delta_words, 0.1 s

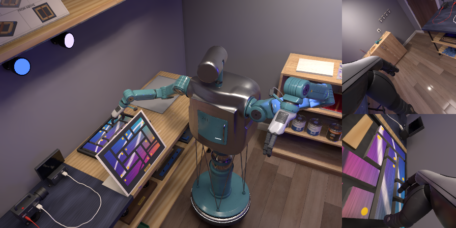R -482 1200 1454, -17 95 26, -83 0 -56, 40, tips 16 9 124, 16 84 126, 6 43 74. L 318 760 727, 0 100 0, 61 0 79, 96, tips 15 12 123, 21 -106 124, 4 -106 125. Base. Camera 1271, -6 63 78, 100 9 0

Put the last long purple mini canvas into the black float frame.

R right 41 down 1 away 59 cw 8 open 1t500500500i500500500m500500500 L right 0 tipaway 0
